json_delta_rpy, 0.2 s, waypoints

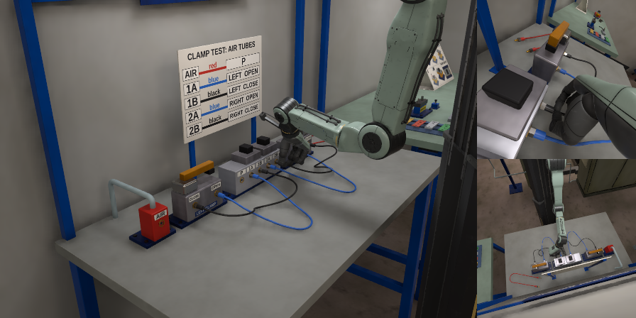R 374 -372 47, 26 4 -96, -62 -76 -20, 0, tips 23 47 128, 26 64 131, 8 54 76, -13 52 68. Base. Camera 407 1104 689, 9 -92 -38, -100 -8 -2

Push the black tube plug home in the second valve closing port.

{"arm": {"position": {"x": -1.0, "y": 0.0, "z": -0.1}, "rotation": {"roll": 0.0, "pitch": 0.0, "yaw": -0.1}, "grip": 0.03, "thumb": {"thumb_x": 0.0, "thumb_y": -11.0, "thumb_z": 1.0}, "index": {"index_x": -3.0, "index_y": 12.0, "index_z": 0.0}, "middle": {"middle_x": 0.0, "middle_y": 0.0, "middle_z": 9.0}, "ring": {"ring_x": 0.0, "ring_y": -1.0, "ring_z": 8.0}}, "base": {"forward": -0.1, "left": 0.0, "turn_left": 0.0}}
